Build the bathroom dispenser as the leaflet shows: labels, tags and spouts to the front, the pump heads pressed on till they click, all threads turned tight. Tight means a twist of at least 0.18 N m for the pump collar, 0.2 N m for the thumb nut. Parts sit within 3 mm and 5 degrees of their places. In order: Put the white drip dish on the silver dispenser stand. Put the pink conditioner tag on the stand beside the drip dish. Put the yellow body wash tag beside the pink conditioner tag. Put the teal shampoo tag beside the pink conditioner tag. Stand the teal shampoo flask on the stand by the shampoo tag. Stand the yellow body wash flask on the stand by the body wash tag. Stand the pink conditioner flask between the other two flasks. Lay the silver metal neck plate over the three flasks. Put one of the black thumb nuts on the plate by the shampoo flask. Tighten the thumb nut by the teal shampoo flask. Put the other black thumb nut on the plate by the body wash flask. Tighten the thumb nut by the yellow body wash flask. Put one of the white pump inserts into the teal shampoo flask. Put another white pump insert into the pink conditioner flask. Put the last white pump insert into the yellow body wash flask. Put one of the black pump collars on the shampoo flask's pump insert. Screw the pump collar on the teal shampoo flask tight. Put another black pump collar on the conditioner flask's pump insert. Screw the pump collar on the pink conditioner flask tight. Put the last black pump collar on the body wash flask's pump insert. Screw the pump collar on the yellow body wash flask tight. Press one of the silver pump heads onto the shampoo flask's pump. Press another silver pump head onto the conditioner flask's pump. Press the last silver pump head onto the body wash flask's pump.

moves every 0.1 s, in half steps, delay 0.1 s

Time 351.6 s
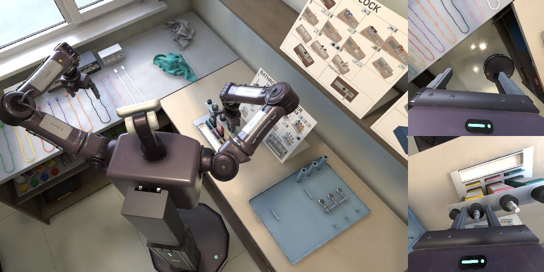C559 R515813450500600500446500584042e554697405 L349753461500600500599500487110e341674385

R500500498500394500500e497504505
R502500498500394500500e499504504
R502498498500396500500e502504502
R500498498500396500500
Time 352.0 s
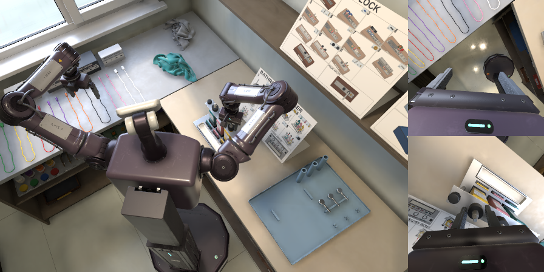C559 R515813450500600500402500518042e554697405 L349753461500600500599500487110e341674385

R500500498502396500500e498500502
R500498498502396500500e500502500
R503500497500396500500e502506502
R502498498500394500500e497502505
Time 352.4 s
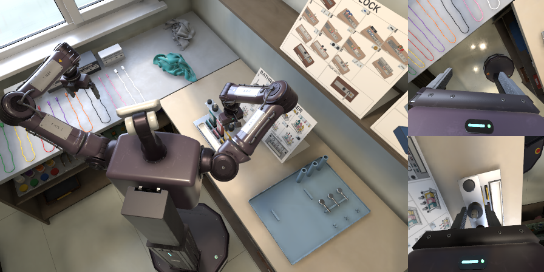C559 R515813450500600500419500441042e553697405 L349753461500600500599500487110e341674385

R502500498500394500500e497502503
R500498498500396500500e495498503
R500498498500396500500e497502503
R500498498500396500500e499504504
